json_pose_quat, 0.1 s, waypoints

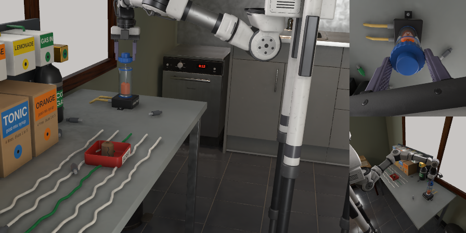R 766 -248 203, 0 0 -100, -98 -17 0, 57. Base. Camera 270 1542 547, 15 -94 -30, -98 -17 4
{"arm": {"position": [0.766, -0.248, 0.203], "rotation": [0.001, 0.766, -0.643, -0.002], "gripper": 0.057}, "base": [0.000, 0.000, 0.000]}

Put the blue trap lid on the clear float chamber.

{"arm": {"position": [0.765, -0.248, 0.195], "rotation": [-0.001, 0.761, -0.648, -0.005], "gripper": 0.045}}
